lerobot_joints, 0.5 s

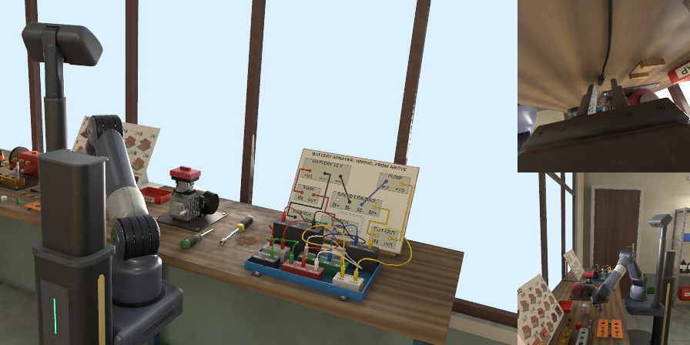R joints -58 53 63 -34 94 -46, 413 331 26, 25 -66 -71, 94 35 0, 28. Torso joints 364. Base. Camera -975 -823 674, 88 40 -26, 43 -90 7
{"j1.pos": -58.0, "j2.pos": 53.2, "j3.pos": 63.0, "j4.pos": -34.0, "j5.pos": 94.0, "j6.pos": -45.5, "grip.pos": 26, "t1.pos": 363.8, "forward.pos": 0.0, "left.pos": 0.0, "turn_left.pos": 0.0}

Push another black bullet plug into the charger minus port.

{"j1.pos": -58.0, "j2.pos": 54.4, "j3.pos": 63.2, "j4.pos": -33.9, "j5.pos": 93.0, "j6.pos": -44.6, "grip.pos": 26, "t1.pos": 363.8, "forward.pos": 0.1, "left.pos": 0.1, "turn_left.pos": 0.0}
